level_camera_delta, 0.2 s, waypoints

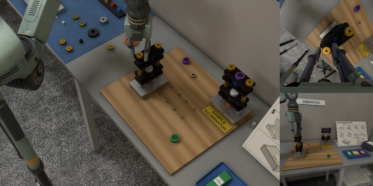R -14 885 843, 0 100 0, 99 0 -12, 34. Base. Camera 1909, -1 80 60, 100 1 0

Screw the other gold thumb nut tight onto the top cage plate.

R500500500500445500466 B500500500
